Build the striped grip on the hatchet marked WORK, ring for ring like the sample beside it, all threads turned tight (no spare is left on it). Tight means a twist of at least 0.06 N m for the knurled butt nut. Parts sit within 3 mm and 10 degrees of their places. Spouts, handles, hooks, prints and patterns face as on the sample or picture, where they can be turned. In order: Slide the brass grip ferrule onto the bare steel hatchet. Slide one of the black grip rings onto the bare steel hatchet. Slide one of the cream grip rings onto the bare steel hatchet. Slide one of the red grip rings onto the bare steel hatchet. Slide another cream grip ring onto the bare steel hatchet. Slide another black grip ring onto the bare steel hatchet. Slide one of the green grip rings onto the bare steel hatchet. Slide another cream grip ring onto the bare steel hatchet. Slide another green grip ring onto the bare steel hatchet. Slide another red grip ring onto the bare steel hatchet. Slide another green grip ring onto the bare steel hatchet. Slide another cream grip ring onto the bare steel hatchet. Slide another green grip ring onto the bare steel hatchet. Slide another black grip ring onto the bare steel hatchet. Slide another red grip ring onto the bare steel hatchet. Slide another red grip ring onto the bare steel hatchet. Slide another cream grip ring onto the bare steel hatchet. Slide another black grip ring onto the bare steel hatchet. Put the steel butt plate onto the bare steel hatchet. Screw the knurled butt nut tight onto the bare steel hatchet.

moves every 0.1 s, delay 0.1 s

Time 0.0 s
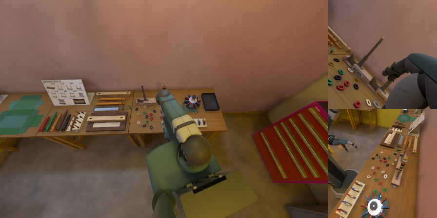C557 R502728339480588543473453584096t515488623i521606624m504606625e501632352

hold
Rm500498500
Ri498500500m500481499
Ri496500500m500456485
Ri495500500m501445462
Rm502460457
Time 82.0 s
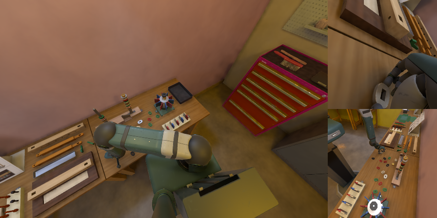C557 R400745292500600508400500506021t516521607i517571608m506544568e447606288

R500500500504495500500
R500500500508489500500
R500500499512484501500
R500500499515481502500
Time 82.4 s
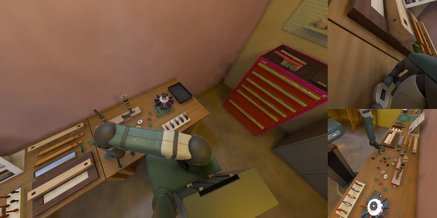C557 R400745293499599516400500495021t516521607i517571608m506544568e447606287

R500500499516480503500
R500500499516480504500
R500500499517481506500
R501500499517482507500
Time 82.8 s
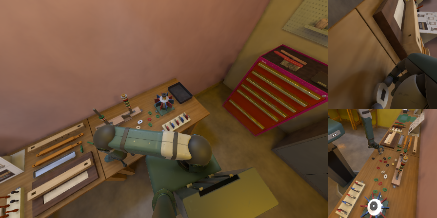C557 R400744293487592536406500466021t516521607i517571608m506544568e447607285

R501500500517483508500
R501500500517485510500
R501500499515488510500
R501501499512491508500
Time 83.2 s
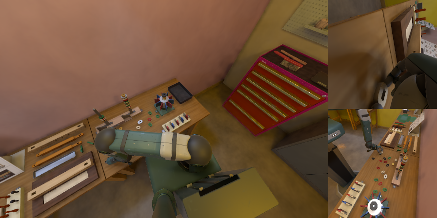C557 R399744293465578552416500445021t516522607i517571608m506544568e446611284

Rt500501500i500499500
R500500500502499502500t500499500i500501500
Rt500496500i500503500
Rt498495500i499505499
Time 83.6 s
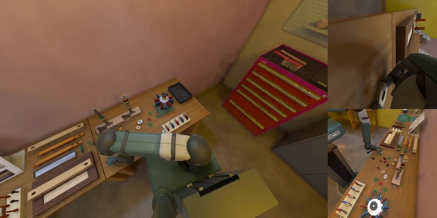C557 R399744293458571556420500440021t516521607i517572608m506544568e446615283

R500500501500500500500t499494500i499506499m500500503
Rt500498500m500500504
Ri500502500m500500505
hold
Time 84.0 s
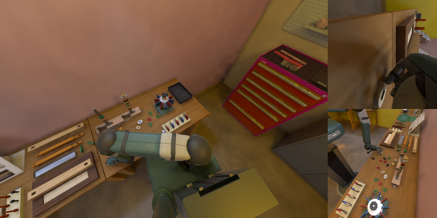C557 R399744293458571556420500440030t516516607i516578607m506544571e446615283

hold
R500499500494505496500
R499499501486510491500
R499498502478519487500
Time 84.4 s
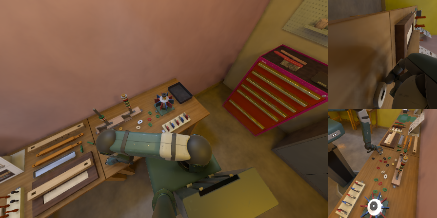C557 R399744293463576553417499444030t516516607i516578607m506544574e446614283

R500498502472527486500
R500498502469533488500m500500501
R501499502468537492500t501505499i501495500
R501499502469540497500
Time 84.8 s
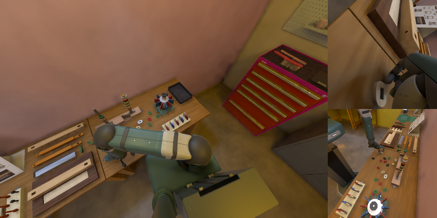C557 R400744293494597525402499482030t516516607i516578607m506544574e447606286

R502500501470541502500t500502500i500499500
R502501501471540506500t500501500i500499500m500500498
R503502501472539510500t500501500i500498500m499500500
R503502501473536515500t500500499m500500499
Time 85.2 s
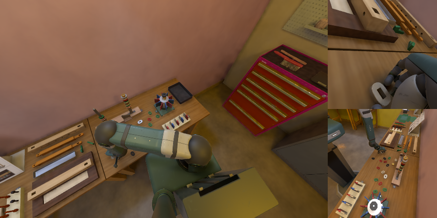C557 R401744292492598484408499540024t516520606i517574607m506544574e447606289

R503502501475532518500t500502500i500496500m500500501
R502502501480523516500t500503500i500495500
R502502500487515512500i500495500
R501501500493507507500t501504500i501495500
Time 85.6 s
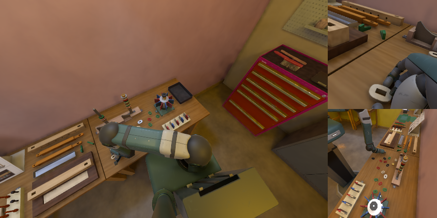C557 R400744291460584463432500573019t516523606i517569608m506544574e447613291

Ri501495500
Rt501503500i501495500
Rt500499500i499500500
R500500500500500500500t500500499i500499499m500500498
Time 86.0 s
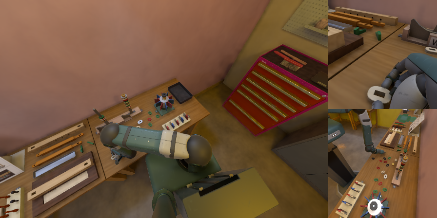C557 R400744291455581462435500576014t517525606i518565608m506544574e447616291

Rm500500497
Rt500502500i501497499m500500497
Rm500500497
R500500500501499499500i500498500m500500497
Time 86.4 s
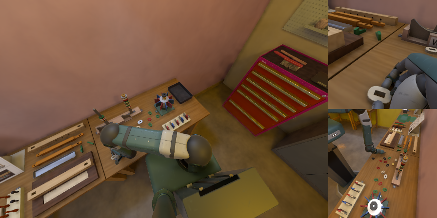C557 R400745291455581462435500576014t517525606i518564607m506544571e447616291

R500500500505495495500
R500500500509490491500
R499500500515483487500m500500499
R499501500518478486500
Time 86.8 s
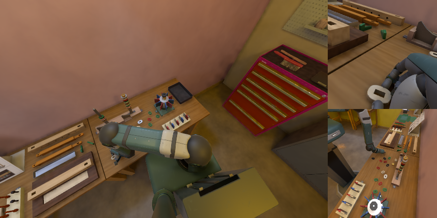C557 R401745291467588466428500569013t518526606i518565608m506544569e447613291

R499501500516480488500
R500499500511485492500
R500489501506492496500
R499476505502499499500
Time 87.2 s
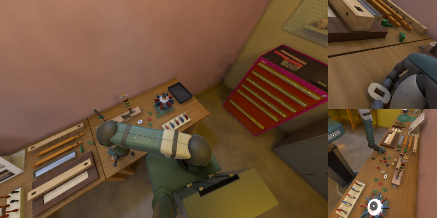C557 R401745292488597479412500548013t518526606i518565608m506544568e447608290

R496463516499505501500
R494456528498508501500
R493452534498509501500
R493451536498509501500
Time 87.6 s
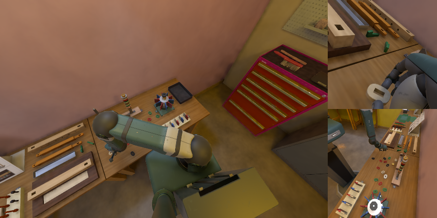C557 R400729300486597479416500554013t517526606i518565608m506544568e450595293

R493451536498509501500
R494451536498509501500
R494452537498509501500
R493451537498509501500
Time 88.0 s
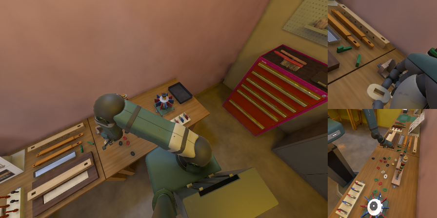C557 R397708315481596478424500565013t517526606i518565608m506544568e458578299

R493451537498509502500
R493451537499508502500
R493453537499508501500
R493454538498508501500
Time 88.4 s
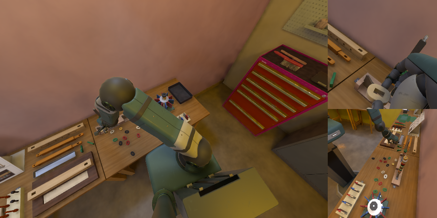C557 R393687331476595479433500574013t517526606i518565608m506544568e468564303

R490457542499509502500
R487462546499509502500
R484473549499508502500
R482482550499508502500
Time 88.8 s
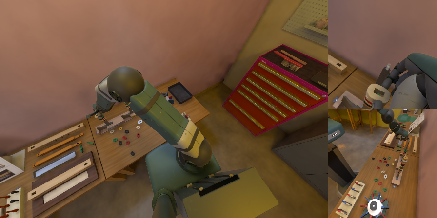C557 R388670348471594480443500582013t517526606i518565608m506544568e475558306

R485492541499506502500
R489497530500504501500
R495499517500502501500
hold
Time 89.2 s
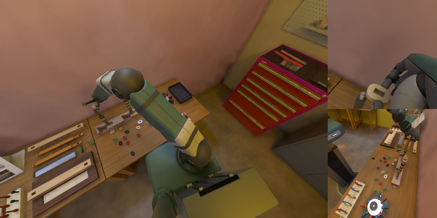C557 R383666364468593481450500587013t517526606i518565608m506544568e474563312

hold
hold
R493501490500498500500
R486502482500496500500
